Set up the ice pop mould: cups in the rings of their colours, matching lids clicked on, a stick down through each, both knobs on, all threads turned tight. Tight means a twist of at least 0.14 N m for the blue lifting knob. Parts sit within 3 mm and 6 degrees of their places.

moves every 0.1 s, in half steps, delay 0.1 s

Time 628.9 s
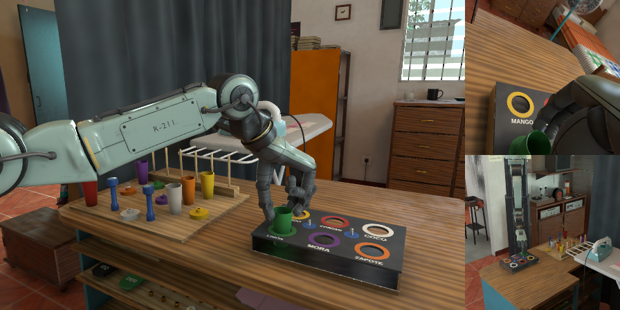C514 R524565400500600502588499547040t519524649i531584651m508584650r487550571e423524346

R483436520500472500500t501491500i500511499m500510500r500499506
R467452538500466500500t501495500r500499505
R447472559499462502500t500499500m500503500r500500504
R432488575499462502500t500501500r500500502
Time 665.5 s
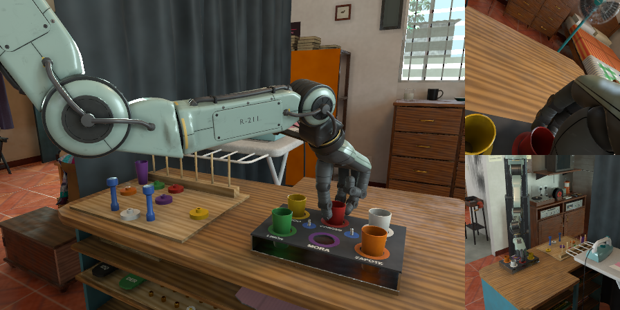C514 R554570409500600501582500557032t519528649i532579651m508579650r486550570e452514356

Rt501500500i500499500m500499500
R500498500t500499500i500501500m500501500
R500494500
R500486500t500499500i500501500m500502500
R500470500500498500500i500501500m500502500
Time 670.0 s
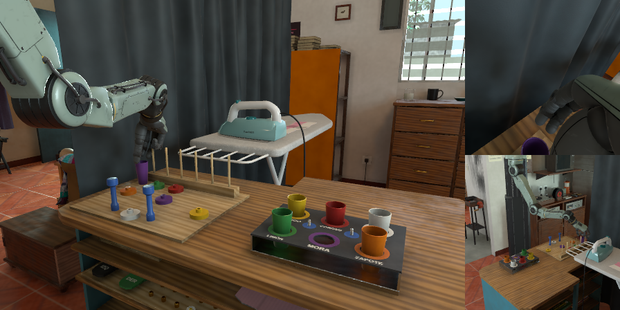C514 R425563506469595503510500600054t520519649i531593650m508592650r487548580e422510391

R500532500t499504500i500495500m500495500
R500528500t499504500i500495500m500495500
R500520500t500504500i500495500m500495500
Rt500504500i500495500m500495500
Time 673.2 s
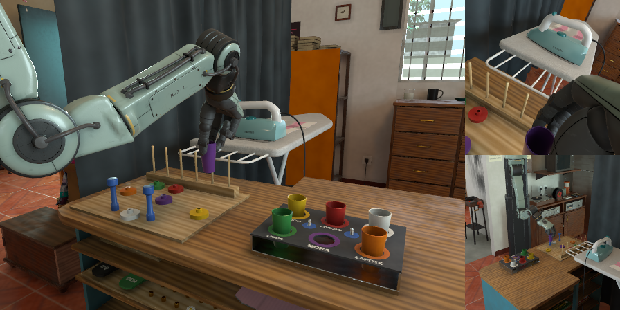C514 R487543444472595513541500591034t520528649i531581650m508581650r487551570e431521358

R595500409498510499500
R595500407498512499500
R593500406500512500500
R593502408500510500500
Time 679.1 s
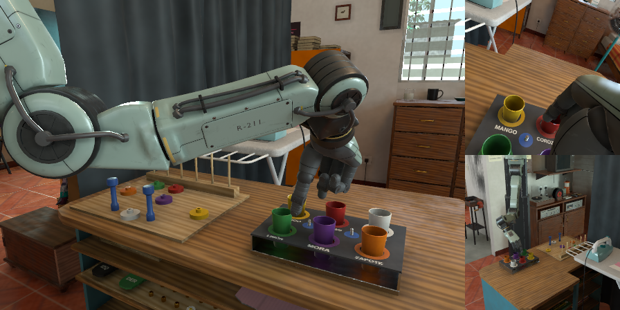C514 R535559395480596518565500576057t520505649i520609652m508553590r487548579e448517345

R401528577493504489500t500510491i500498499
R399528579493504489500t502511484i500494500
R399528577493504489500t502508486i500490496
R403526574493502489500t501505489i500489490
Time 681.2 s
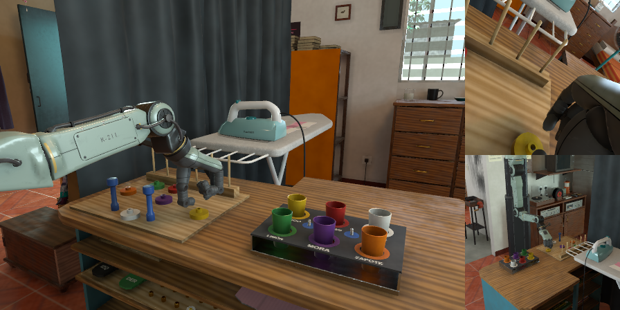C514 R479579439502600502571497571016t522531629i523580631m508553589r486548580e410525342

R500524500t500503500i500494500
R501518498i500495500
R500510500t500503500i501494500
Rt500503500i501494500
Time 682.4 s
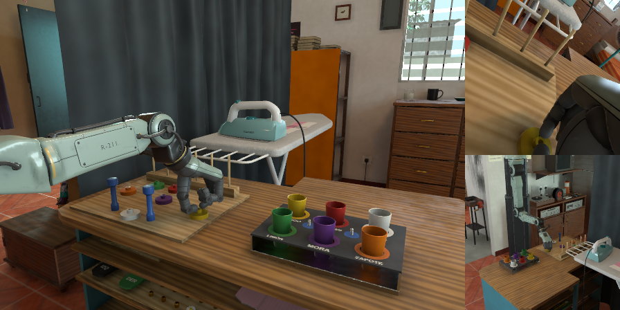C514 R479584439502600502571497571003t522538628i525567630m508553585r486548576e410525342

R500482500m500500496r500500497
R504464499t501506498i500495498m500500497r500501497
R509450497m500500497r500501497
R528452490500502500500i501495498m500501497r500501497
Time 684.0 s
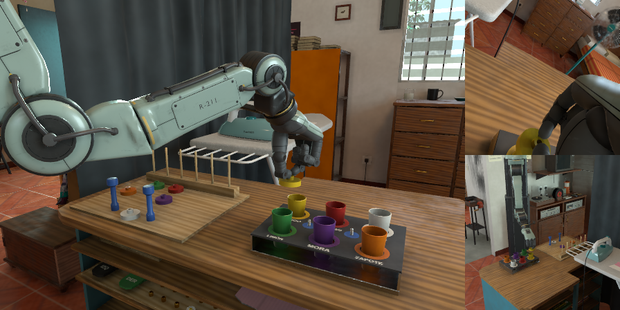C514 R534557420502600503574497567002t522539629i525566631m508554577r486552568e439519356

R507530498
R500522500t501504498i500496498r500500501
Rt501503499i500497499m500500502r500499502
Rm500500503r500499503
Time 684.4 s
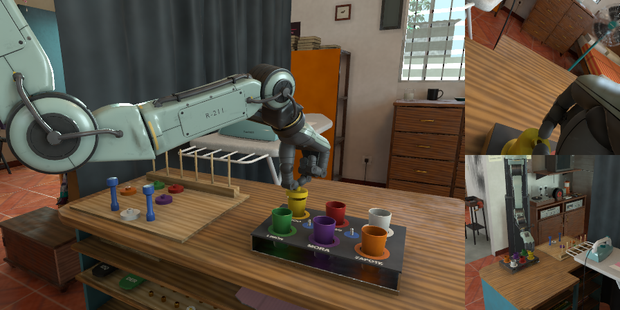C514 R537562419502600502574497567002t522539629i525566631m508554577r486552568e440519355

Ri501497498m500499504r500499503
Rr500499503
R500500500503502499500
R502502501505502497500
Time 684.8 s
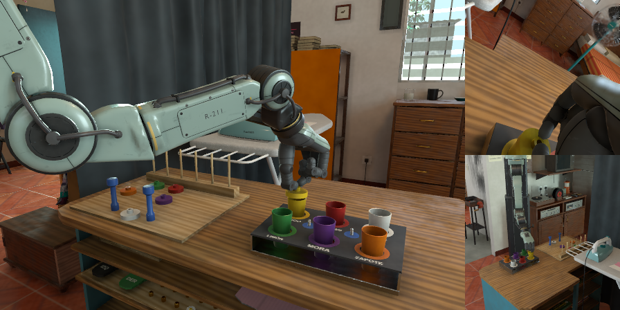C514 R537563419503600503574496567002t523538629i525566631m508553580r486550571e440519355

R502506501505500497500
R501510498
R501514498503500499500
R500518500
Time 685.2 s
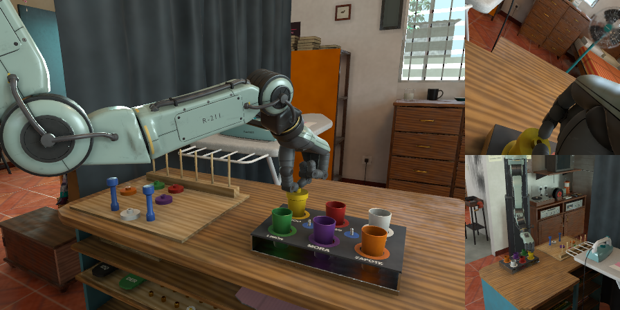C514 R537564419504600505574493567002t523538629i525566631m508552581r486550572e439519355

R498522499m500500501
R498526499
R496538499
R494548498t500504499i500496499
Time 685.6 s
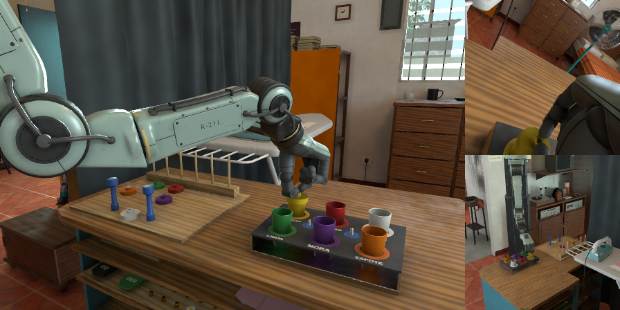C514 R537566419505600507574491566002t523538628i525566630m508552581r486550572e439519354

R494552500m500501499r500500499
R494556500t500504500i500494499m500501498r500501498
R494558500t501505501i501493499m500501497r500501497
Rm500500497r500501497
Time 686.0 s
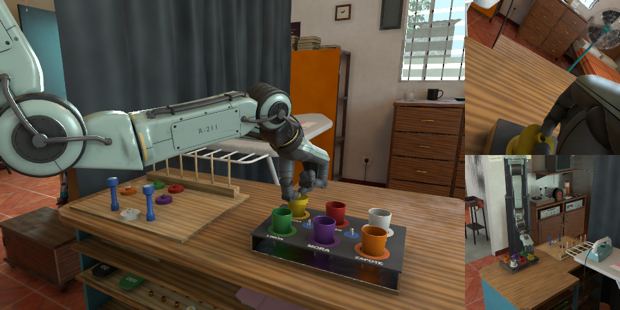C514 R537568419506600508574491566002t522539626i525568629m508553581r486550572e438519354

R496552501m500500497
R496546501r500501498
R497532501
R497514501
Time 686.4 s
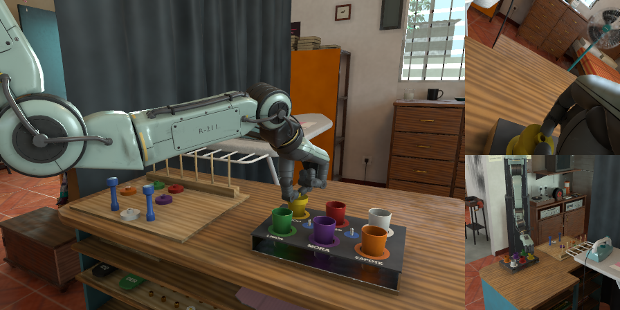C514 R537568419505600507574491566002t522539626i525568629m508554577r486551568e439519354

R497504501
R497496501
R497496501m500501499
Rt501506498
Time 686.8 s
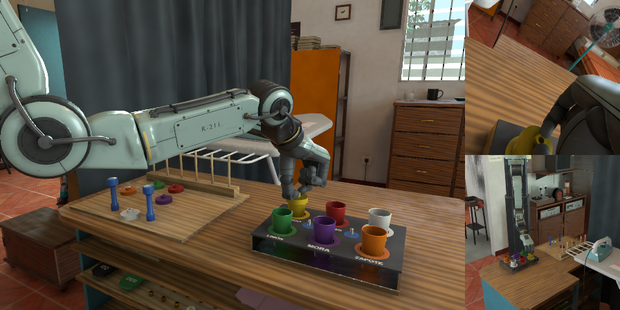C514 R537567419504600506574493567003t522539629i525567631m508553577r486552568e438520354

hold
hold
R500500500t501504498i501496498
R500498500t500501500i500499500
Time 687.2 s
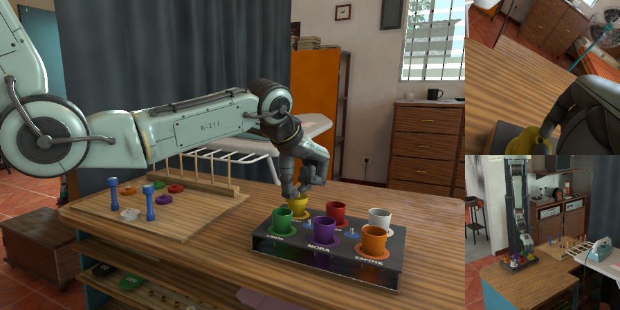C514 R537567419505600506574492567003t522539629i525567631m508554576r486552568e438519354

Rt500499500i500501500
hold
R500498500t500499500
R500494500t500499500i500501500
R500484500t500496500i499503499
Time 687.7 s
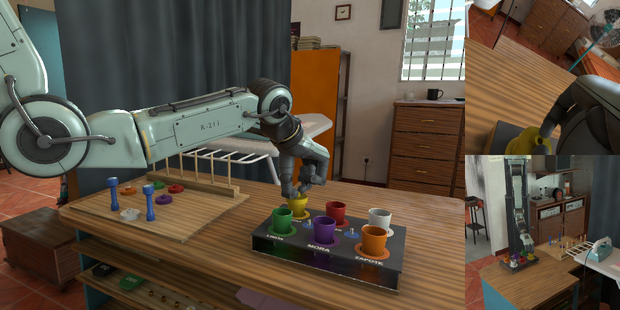C514 R537567419505600506574492567005t522537629i524568632m508554576r486552568e438519354

R499474502t501493501i499509499m500499504r500498504
R497472503t501492501i499512499m500499507r500497507
R487476506500498500500t501493500i499512500m500500507r500497508
R467490517t500497499i499507500m500500507r500499507
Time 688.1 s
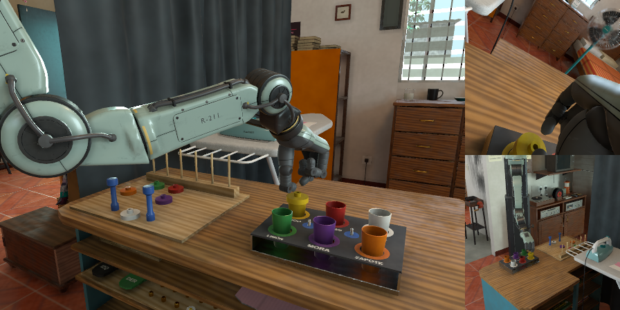C514 R537562420505600506574492567015t522530630i524576631m508553580r486550571e438519354

R446504529499496502500t500500499m500499506r500500505
R419514541497496501500t500502500m500499505
R401518552498496499500t500502500
R391520557498494499500m500500502r500500501
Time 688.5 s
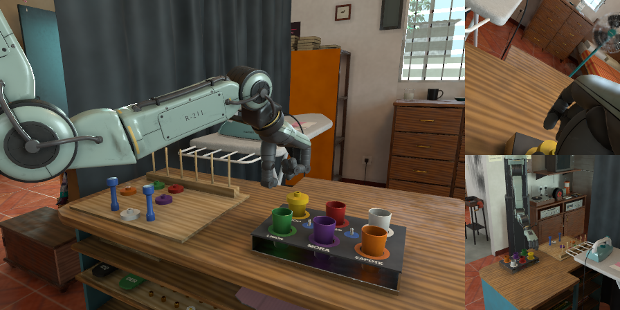C514 R525562426504600506573493568021t522528629i523583631m508553588r486549579e432521354

R386520560499492502500
R386520560499494502500
R386520560499494502500
R386520560499494502500
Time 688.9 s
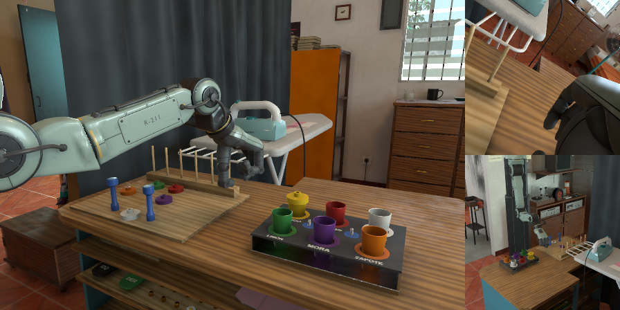C514 R500566438504600504570494572020t522529629i523583631m508553590r486549580e420524351

R386522560499494502500
R386520560499492502500
R389520559499492504500
R396518555499494504500
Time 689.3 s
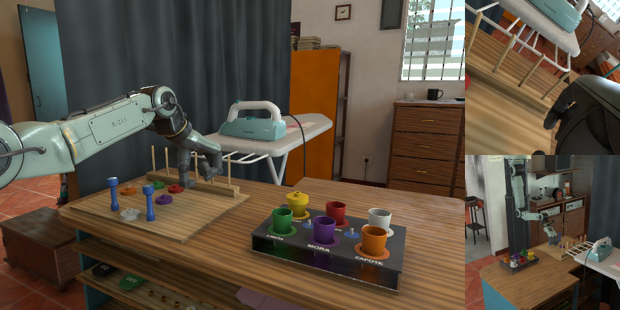C514 R475571452504600503566495575020t522529629i523583631m508553590r486549580e414524350

R406516550499494502500
R427514537
R450514526
R475518513501498503500
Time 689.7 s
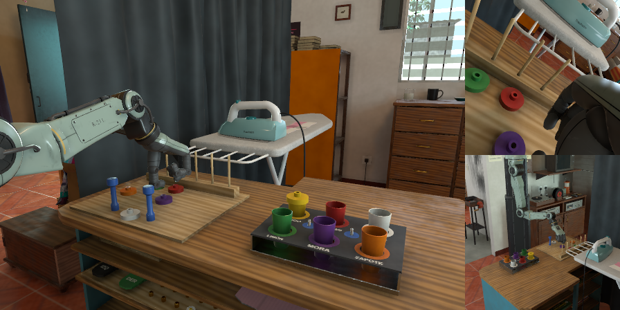C514 R454574462503600502563496577020t522529629i523583631m508553590r486549580e412524352

R492520504
R502512501
R502504501
hold
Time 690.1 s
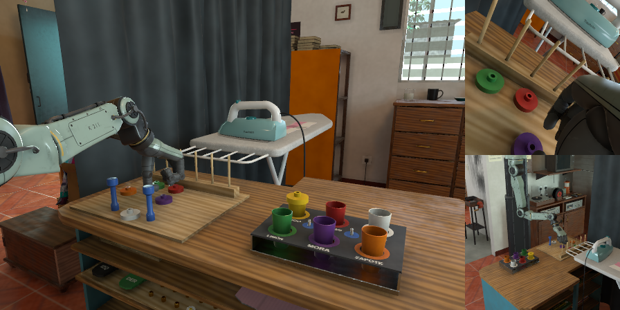C514 R451578464502600503563496578020t522529629i523583631m508553590r486549580e412524353

hold
R500504500t500501500i500498500
R500512500t500505500i501495500
R500520500i501495500
R500526500i501495500
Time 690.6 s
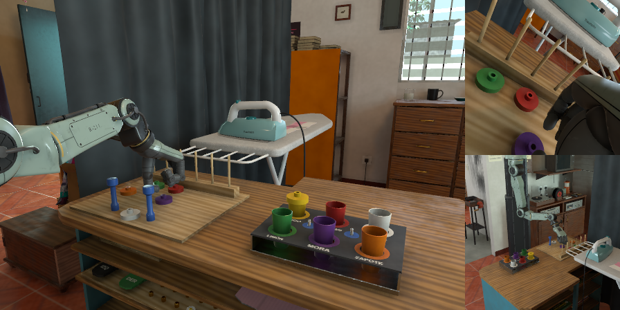C514 R451579464502600503563496578017t522531629i523581631m508553590r486549580e412524353

R500522500i500495500
R500514500t500501500i500495500
R500506500t500502500i501495500
Rt500503500i501495500
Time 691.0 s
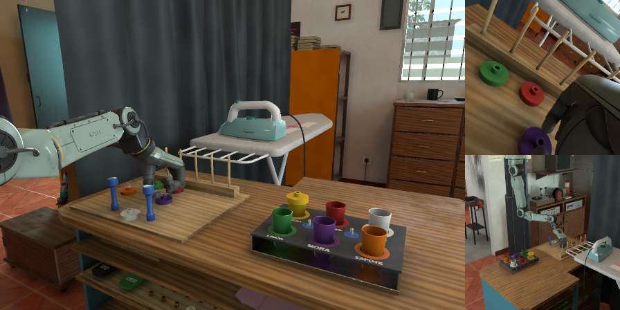C514 R451584464502600503563496578010t522535629i524575631m508553590r486549580e412524353

Rt500504500i501495500
Rt500504500i500495500
Rt500503500i500495500
Rt500503500i500495500
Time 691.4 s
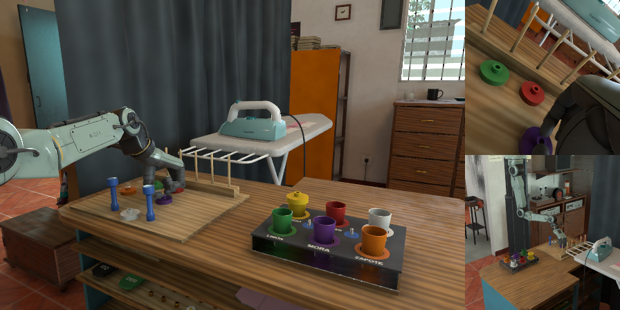C514 R451584464502600503563496578003t522539629i525569631m508553590r486549580e412524353

Rt500501499i500498499m500500499
Rt500503497i501497497m500500496r500500497
R500500500r500500496
R500488500t500505498i501495498m500500496
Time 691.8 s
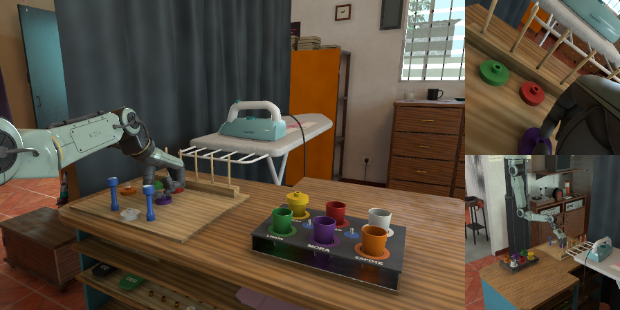C514 R451584464502600503563496578002t522539628i525567631m508553587r486549578e412524353

R502474501m500500496r500500497
R506460496500502500500t501506499i501494498m500500496r500500497
R512452489498504499500m500500496r500500497
R531464474498506499500m500500496r500501497
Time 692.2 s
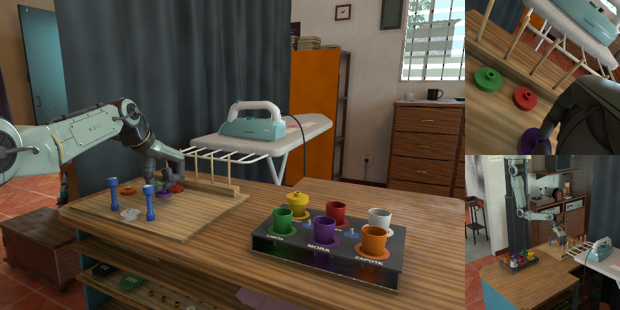C514 R452577463502600503563496577002t522539629i525567631m508553582r486549574e412524353

R553478458500506500500m500500496r500501497
R574484440500508500500
R589480426500510500500m500501497r500501497
R595480421500510500500
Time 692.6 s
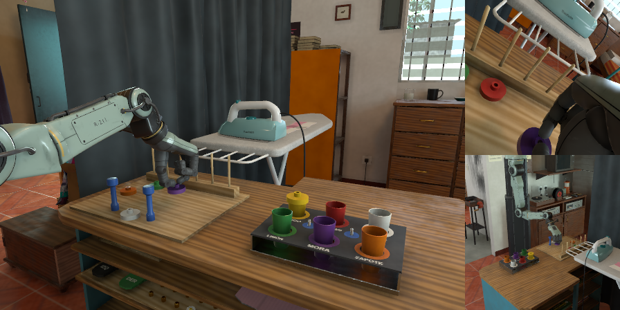C514 R465572453502600503568496574002t523539630i525567631m508553578r486550570e412525349

R597480420498510499500
R599478421498510499500r500501498
R599480421498510499500
R597480420499510497500
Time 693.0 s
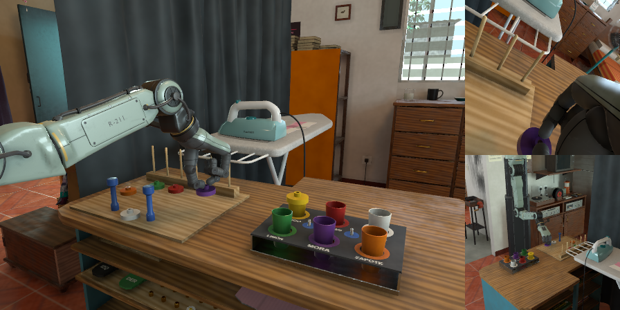C514 R487567435502600503573497568002t523539630i525567631m508554576r486551568e412525345

R598478418499512497500
R600478419498512499500
R599478421498510499500
R599480423498510499500
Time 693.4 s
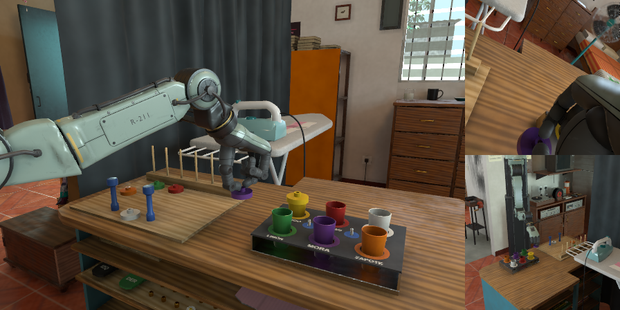C514 R508562417502600502578497562002t523539630i525567631m508554576r486551567e416525345

R599478423499512497500
R597478420499512497500
R594478423498510499500
R582482434500508500500
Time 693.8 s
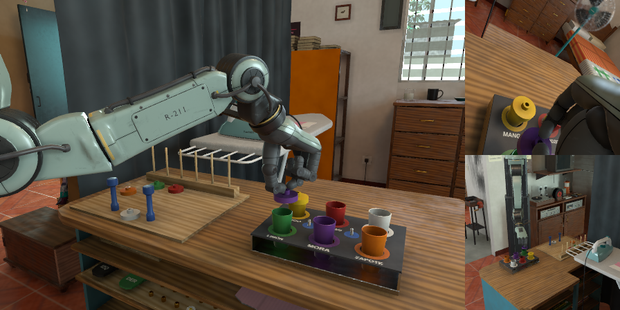C514 R530558400503600502583497556002t523539630i525567631m508554576r486551567e427523347

R565488448500508500500
R543508464498506499500
R526524479499506497500
R511532491
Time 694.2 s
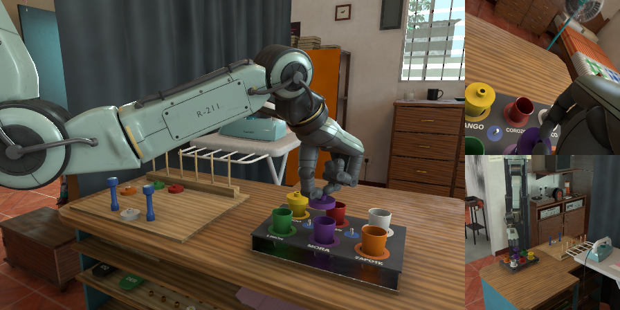C514 R543557389502600502585497552002t523539630i525567631m508554576r486551567e437521347

R503528499
R497516501
R497506501
R500500500
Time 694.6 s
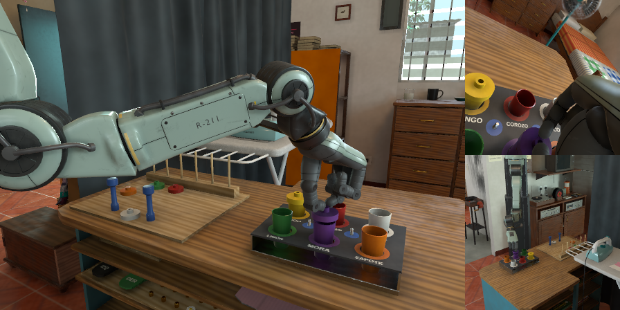C514 R544562389503600502586496551002t523539630i525567631m508554576r486551567e436521347

hold
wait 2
R502502501499502504500
R502506501499502508500
R502510501
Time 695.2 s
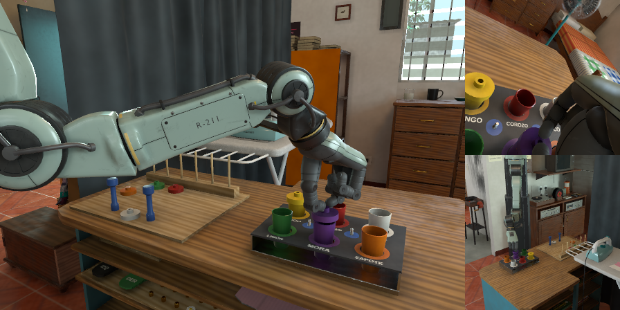C514 R544562389502600502586497550002t523539630i525567631m508554576r486551567e437521347

R502514501
R500516500
R498520499
R498524499
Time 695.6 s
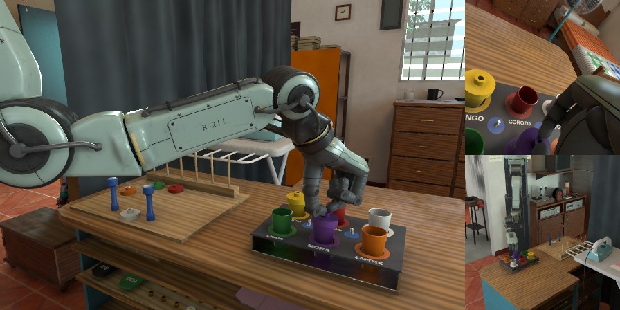C514 R544565389499600502587500550002t523539629i525567632m508554576r486551567e438520347

R496532499499498502500
R496544499
R496552499t500504500m500500501r500500501
R494552498t500506499
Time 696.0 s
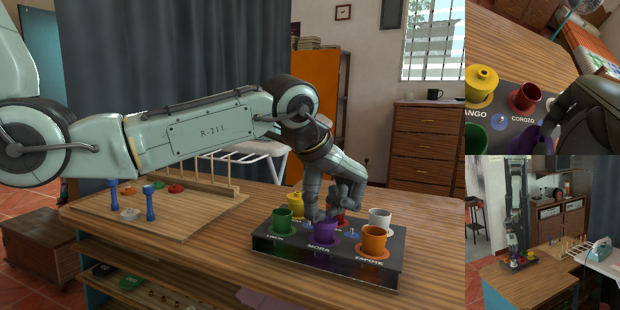C514 R544568389500600502586499551003t522539628i525567630m508554576r486551567e438520347

R490560499
R492560499
hold
R494552500m500500499
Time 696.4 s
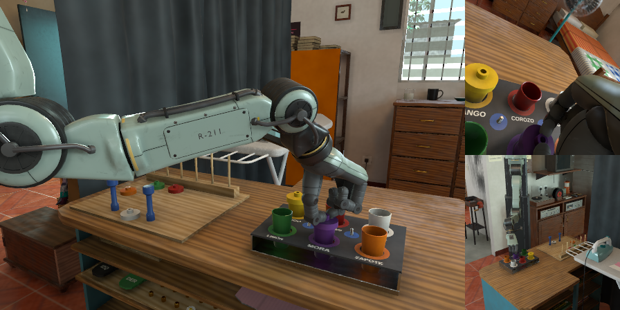C514 R544568389501600503586497551003t522539627i525567629m508554577r486551568e438520347

R494542500
R494528500
R496512501
R496502501
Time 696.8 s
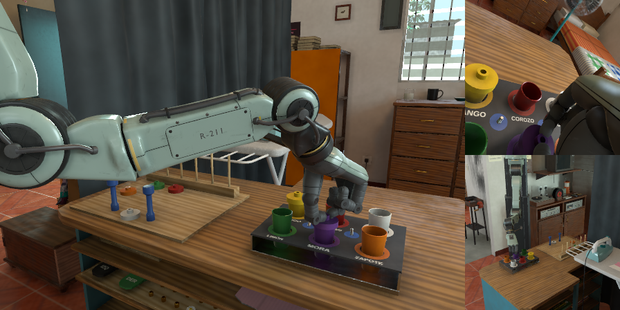C514 R544568389500600503586498551003t522539627i525567629m508554576r486551568e438520347

R497496501
R498498499
hold
R500502500
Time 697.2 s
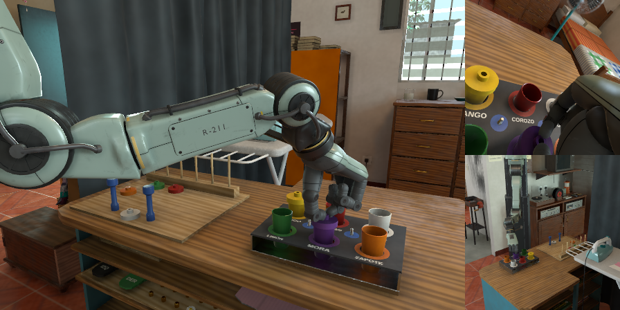C514 R544567389499600502586500551002t522539629i525567631m508554576r486551568e438520347

hold
Rt501504499i501495498
Rt500501499i500498499
R500500500t500499500i500501500
hold
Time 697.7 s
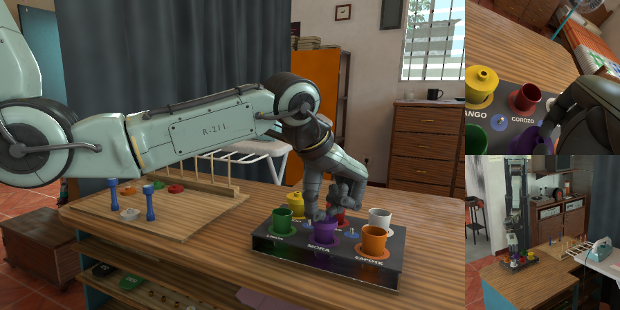C514 R544567389499600502586500551003t521538629i525567631m508554576r486551568e438520347

R500498500t500499500i500501500
Ri500501500
R500496500t500497500i499503500
R500486500t501494500i499508499m500499504r500499503
R500472500t501492500i499512499m500499508r500498507
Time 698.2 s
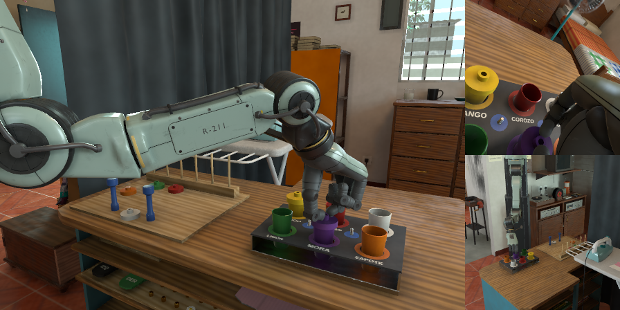C514 R544567389499600502586500551006t521536629i525569631m508554576r486551568e438520347

R500452500500494500500t501492500i499511500m500498509r500497508
R497436501500486500500t500496500i499507500m500500507r500499507
R482440509500480500500t500499500m500500505r500499505
R462456519500476500500t500502500m500501504
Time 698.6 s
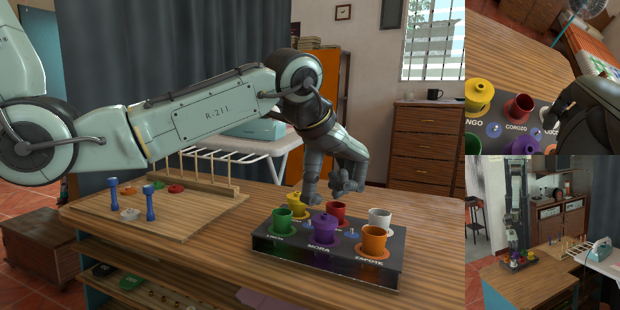C514 R543557389499600501584500555021t522527629i523582631m508552586r486548576e440520347

R436482530500474500500
R416502540502474501500
R399514547502472501500t500501500
R391516551500468500500
